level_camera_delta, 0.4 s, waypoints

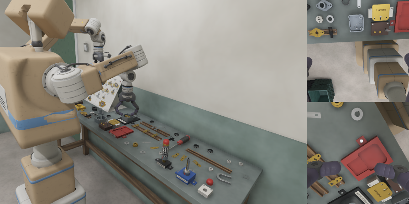R -122 425 985, 0 100 0, -99 0 -14, 42, tips 0 -30 130, 0 29 131. L -331 243 1173, 0 100 0, 71 0 -70, 126, tips 0 75 146, 0 -74 147. Base. Camera 569, 2 32 95, 100 -7 0

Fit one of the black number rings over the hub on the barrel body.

R502500497500500500499t500500500i500500500 L502499497500500500500 B504514500
